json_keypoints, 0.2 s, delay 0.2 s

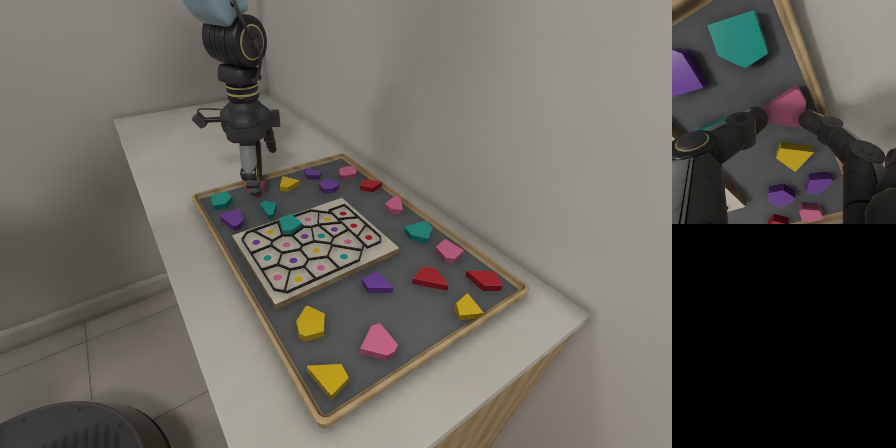R 661 230 42, 1 0 -100, 38 93 0, 32, tips 0 -29 176, 30 125 157, 0 26 178, -30 124 157. Camera 509 -448 444, 37 70 -62, 89 -45 2
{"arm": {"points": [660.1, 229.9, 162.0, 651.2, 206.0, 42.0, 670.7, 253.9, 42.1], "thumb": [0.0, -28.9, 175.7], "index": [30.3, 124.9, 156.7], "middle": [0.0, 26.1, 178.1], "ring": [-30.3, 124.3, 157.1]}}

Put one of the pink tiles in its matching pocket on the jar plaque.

{"arm": {"points": [660.0, 229.6, 160.3, 654.3, 213.8, 40.2, 667.3, 245.7, 40.4], "thumb": [0.0, -17.4, 173.1], "index": [30.3, 117.9, 162.7], "middle": [0.0, 9.3, 173.5], "ring": [-30.3, 117.3, 163.1]}}
